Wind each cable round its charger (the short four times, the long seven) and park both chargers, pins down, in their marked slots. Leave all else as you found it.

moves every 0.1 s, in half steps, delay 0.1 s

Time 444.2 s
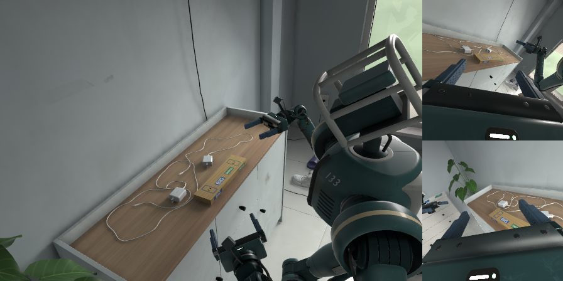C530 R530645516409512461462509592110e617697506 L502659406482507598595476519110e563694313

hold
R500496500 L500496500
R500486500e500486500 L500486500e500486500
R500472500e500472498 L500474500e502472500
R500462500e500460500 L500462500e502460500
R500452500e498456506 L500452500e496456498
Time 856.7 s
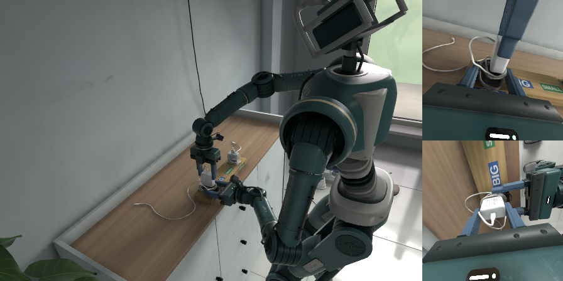C530 R483680493499600498585500447053e544603532 L484693491416513553554503584056e536666390

R510500493
R510498493
R510498493
R510500491
R508500494
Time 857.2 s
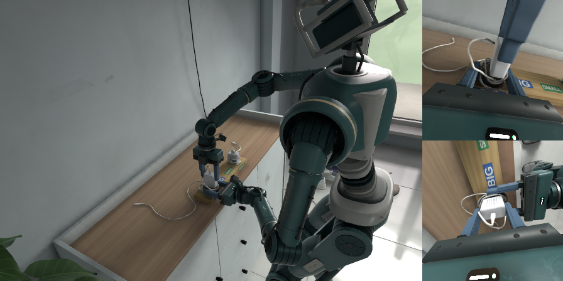C530 R485680491499600498585500447053e544602533 L484693491416513553554503584056e536666390

R508498494
R508498492
R507500490
R505500490
R505500490
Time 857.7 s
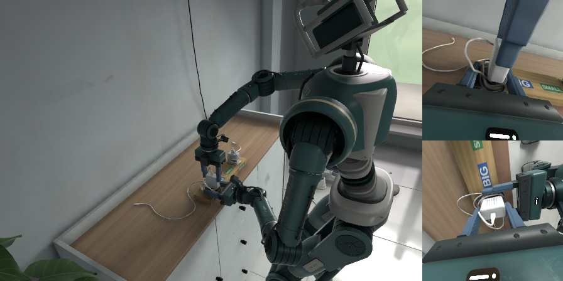C530 R487680489499600498585500447053e544602534 L484693491416513553554502584056e536666390

R505500490
R499498490
R493498490
R492500494
R490500499
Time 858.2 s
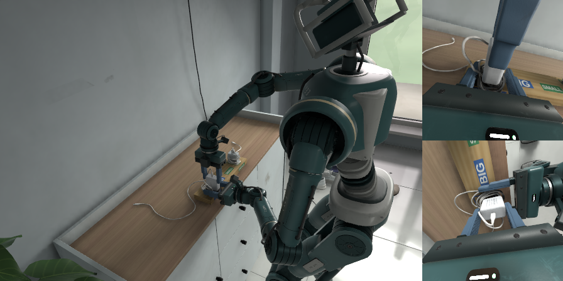C530 R486680487499600498585500447053e544603531 L484693491416513553554502584056e536666390

R488500501
R490500503
R492500506
R492500508
R490500509
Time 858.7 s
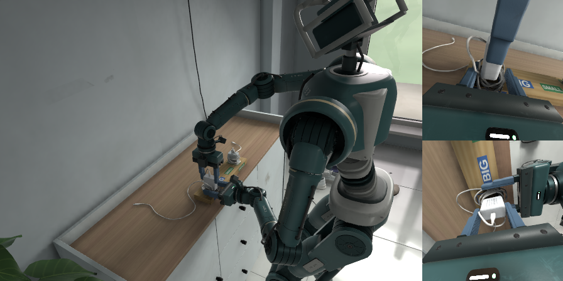C530 R484680488499600498585499447053e544603530 L484693491416513553554502584056e536666390

R492500508
R495500510
R495498512
R495498510
R498500506
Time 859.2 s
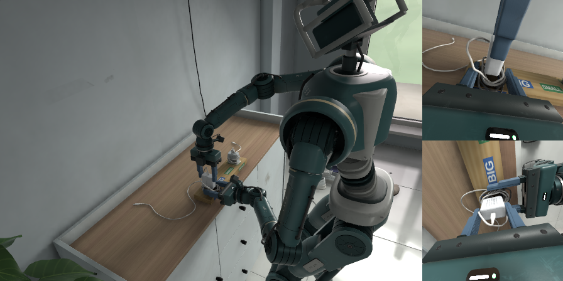C530 R482680490499600497585500447053e544604530 L484693491416513553554502584056e536666390

R500500502
hold
hold
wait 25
R502488498
R504476498e498476504
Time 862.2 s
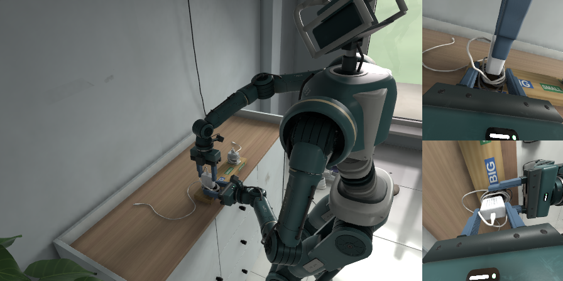C530 R482680491499600498585500447053e544604531 L484693491416513553554502584056e536666390

R504464500
R502462500
R500474500
hold
hold
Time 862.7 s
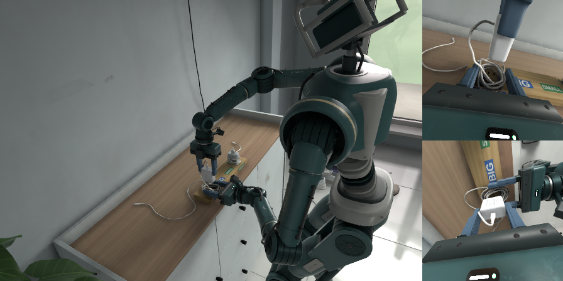C530 R483672491499600498585500447053e544598532 L484693491416513553554502584056e536666390

hold
hold
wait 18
L500498500500500500516
L500498500500502498500
L500498500498510498500
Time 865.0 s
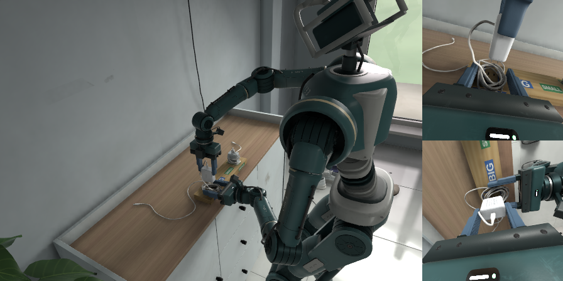C530 R483672491499600498585500447053e544598532 L484693491416513553554502584067e536666390

L498498502498522500500
L498498502500528500500
L498500502500526498500
L498500502500516500500
L500500502500506500500
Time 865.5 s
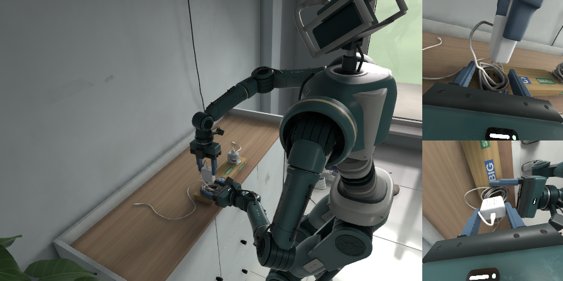C530 R483672491499600498585500447053e544598532 L483693491428515568569502572072e530661383

hold
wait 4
L500502500
L498504500
hold
L500502500
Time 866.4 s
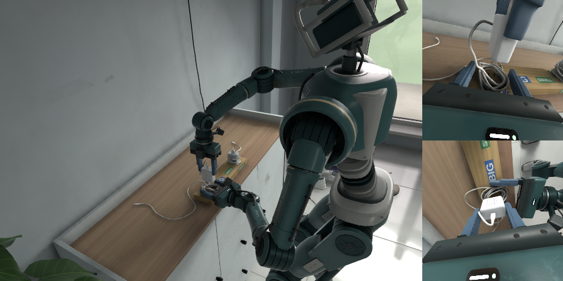C530 R483672491499600498585500447053e544598532 L483694492429515569570502571072e529661383

L500504500
hold
R500500500 L500500500
hold
hold
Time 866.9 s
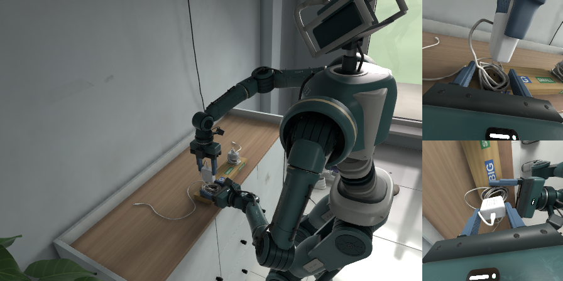C530 R483672491499600498585500447053e544598532 L483694492429514569570502571072e529661383

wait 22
L502500500500500500488
L502500498500500502478
hold
L500500500
hold
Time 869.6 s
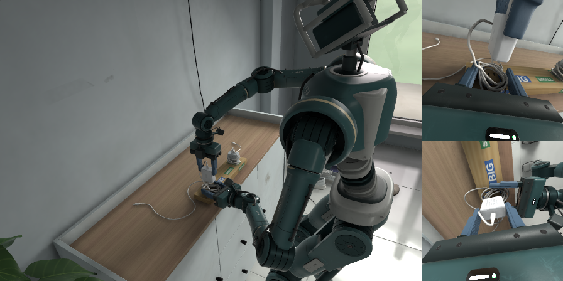C530 R483672491499600498585500447053e544598532 L483694491429514569570503571055e529661383

hold
hold
L500500500500500500493
L500500502
hold
hold
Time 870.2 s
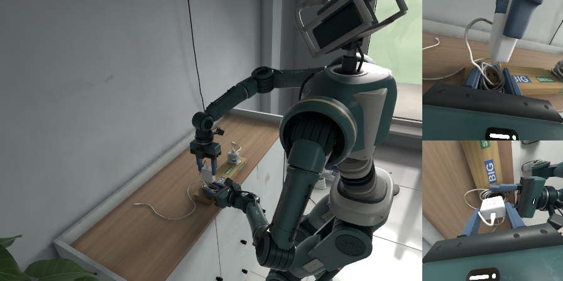C530 R483672491499600498585500447053e544598532 L483694492429514569570503571044e529661383

L500500500500500500497
hold
L498500500
L498500502
L498500502
